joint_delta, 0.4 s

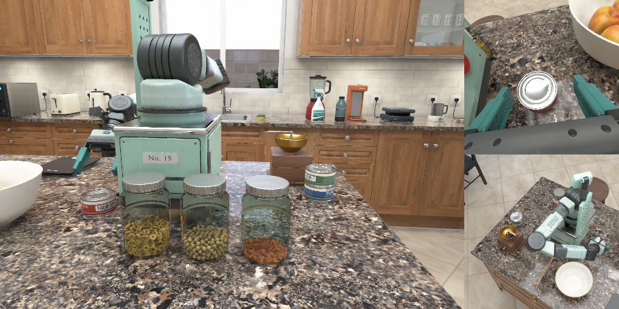R joints -78 92 63 136 -58 50 101, -221 -2 1013, -1 -79 -62, -100 1 0, 94. Camera 200 -750 1250, -8 97 -24, 100 8 1

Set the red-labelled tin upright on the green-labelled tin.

R447520468499469514478500
